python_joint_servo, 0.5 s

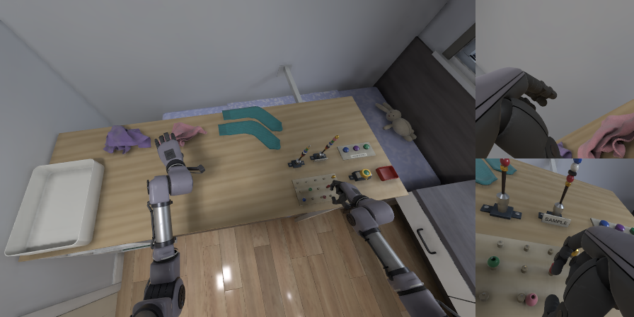R joints -23 39 97 32 -34 33, 372 -471 848, 7 25 -96, 94 -34 -2, 14, tips 15 26 108, 23 66 110, 5 44 74, -11 40 66, -27 38 59. L joints 6 -2 104 151 43 -158, 606 208 1017, 52 24 -82, -80 -21 -57, 96, tips 15 12 123, 26 -105 124, 5 -106 125, -16 -106 122, -40 -102 103. Torso joints 581. Base. Camera 220 -8 1673, 43 -5 -90, -12 -99 0
right.servo_j([-0.410, 0.686, 1.692, 0.567, -0.589, 0.577])
right.gripper.move(0.014)
right.move_thumb(0.015, 0.026, 0.108)
right.move_index(0.023, 0.066, 0.110)
right.move_middle(0.005, 0.044, 0.074)
right.move_ring(-0.011, 0.040, 0.066)
right.move_little(-0.027, 0.038, 0.059)
left.servo_j([0.109, -0.042, 1.823, 2.629, 0.755, -2.764])
left.gripper.move(0.096)
left.move_thumb(0.015, 0.012, 0.123)
left.move_index(0.026, -0.105, 0.124)
left.move_middle(0.005, -0.106, 0.125)
left.move_ring(-0.016, -0.106, 0.122)
left.move_little(-0.040, -0.102, 0.103)
torso.move(0.581)
base.move(0.000, 0.000, 0.000)

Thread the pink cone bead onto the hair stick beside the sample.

right.servo_j([-0.395, 0.661, 1.664, 0.599, -0.583, 0.488])
left.servo_j([0.109, -0.042, 1.824, 2.628, 0.755, -2.764])
